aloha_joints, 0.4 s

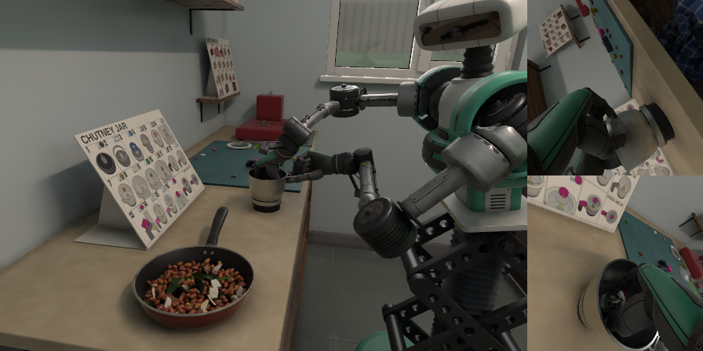R joints 94 23 -97 94 51 -98 108, 547 -75 858, -4 -7 -100, 79 -61 1, 22, tips 16 22 124, 16 73 125, 7 45 62, -10 42 56, -22 42 51. L joints 53 11 -83 109 -28 -81 -3, 482 -100 892, 87 40 -30, -42 91 0, 12, tips 15 -28 124, 15 -65 125, 7 -45 63, -10 -43 56, -22 -41 51. Torso joints 215. Base. Camera 394 934 1244, 15 -94 -32, -98 -17 3
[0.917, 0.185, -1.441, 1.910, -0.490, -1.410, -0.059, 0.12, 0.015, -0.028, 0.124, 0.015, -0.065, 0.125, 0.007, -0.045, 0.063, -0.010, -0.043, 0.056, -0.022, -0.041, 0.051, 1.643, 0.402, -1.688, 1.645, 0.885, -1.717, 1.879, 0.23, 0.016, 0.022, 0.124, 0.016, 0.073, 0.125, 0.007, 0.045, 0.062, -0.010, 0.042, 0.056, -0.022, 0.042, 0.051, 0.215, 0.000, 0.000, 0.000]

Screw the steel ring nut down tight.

[0.917, 0.183, -1.441, 1.909, -0.491, -1.413, -0.059, 0.00, 0.019, -0.064, 0.108, 0.022, -0.030, 0.109, 0.007, -0.044, 0.063, -0.011, -0.043, 0.056, -0.022, -0.041, 0.051, 1.649, 0.448, -1.699, 1.700, 0.858, -1.644, 1.783, 0.26, 0.016, 0.020, 0.124, 0.015, 0.074, 0.125, 0.007, 0.045, 0.062, -0.010, 0.041, 0.057, -0.021, 0.042, 0.051, 0.215, 0.000, 0.000, 0.000]
